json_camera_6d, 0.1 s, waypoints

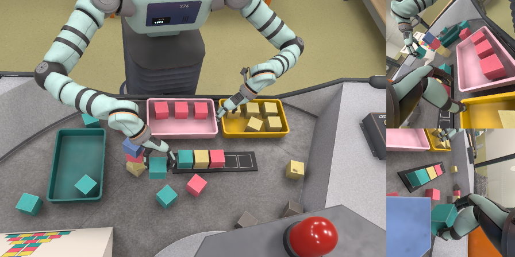R -105 113 930, -9 86 50, 99 2 15, 45, tips 13 10 104, 18 67 105, 4 68 105. L 122 -49 1136, -13 54 83, 82 -42 40, 58, tips 13 -4 105, 18 -75 106, 3 -75 105. Base. Camera 1031, 13 -53 -84
{"right": {"position": [-0.105, 0.113, 0.930], "rotation": [-0.119, -0.507, 0.854, 0.989, 0.020, 0.150], "gripper": 0.045, "thumb": [0.013, 0.010, 0.104], "index": [0.018, 0.067, 0.105], "middle": [0.004, 0.068, 0.105]}, "left": {"position": [0.122, -0.049, 1.136], "rotation": [-0.561, -0.731, 0.390, 0.818, -0.415, 0.398], "gripper": 0.058, "thumb": [0.013, -0.004, 0.105], "index": [0.018, -0.075, 0.106], "middle": [0.003, -0.075, 0.105]}, "base": [0.000, 0.000, 0.000]}

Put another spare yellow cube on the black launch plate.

{"right": {"position": [-0.014, 0.097, 0.969], "rotation": [-0.099, -0.508, 0.856, 0.991, 0.026, 0.131], "gripper": 0.031, "thumb": [0.014, 0.024, 0.102], "index": [0.018, 0.057, 0.104], "middle": [0.003, 0.062, 0.104]}, "left": {"position": [0.148, -0.083, 1.171], "rotation": [-0.294, -0.829, 0.475, 0.946, -0.183, 0.266], "gripper": 0.058, "thumb": [0.013, -0.004, 0.105], "index": [0.018, -0.075, 0.106], "middle": [0.003, -0.075, 0.105]}, "base": [0.000, 0.000, 0.001]}
